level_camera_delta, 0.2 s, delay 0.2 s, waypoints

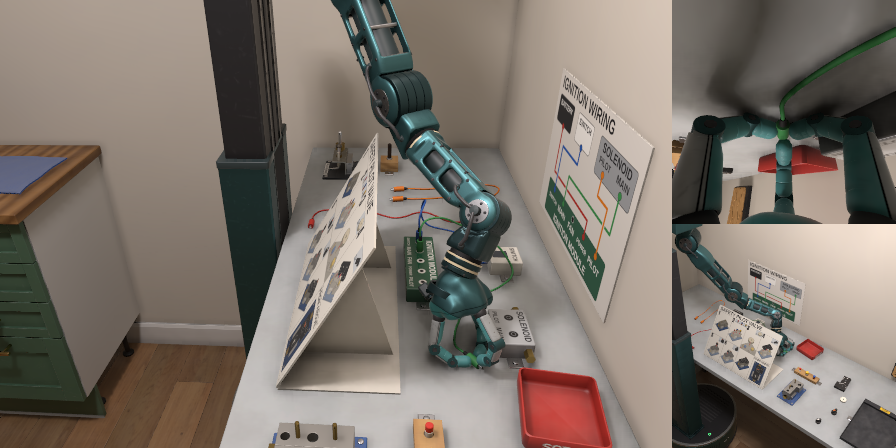R 211 637 640, 25 88 -41, 97 -24 6, 14, tips 0 -16 135, 13 8 134, -13 7 134. Base. Camera 1490, -1 50 87, 100 3 0

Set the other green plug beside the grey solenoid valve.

R500491500500500500486t500503498i496498498m503499499 B500500501
